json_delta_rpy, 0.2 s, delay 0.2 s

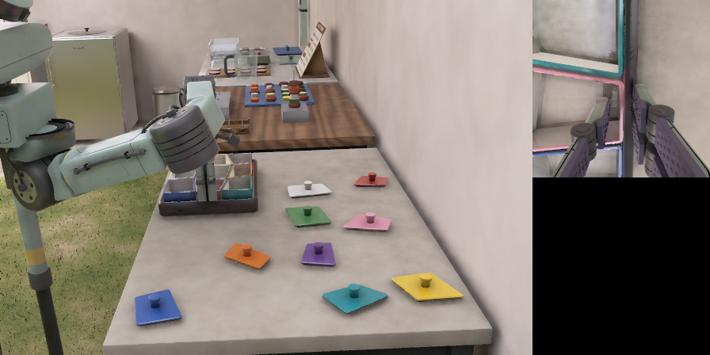R 515 216 877, 0 0 -100, 5 -100 0, 20. Base. Camera 712 -1125 1409, -4 94 -35, 100 3 -4

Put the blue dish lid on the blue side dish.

{"arm": {"position": {"x": -1.0, "y": -6.6, "z": 13.5}, "rotation": {"roll": 0.0, "pitch": 0.0, "yaw": -0.2}}}
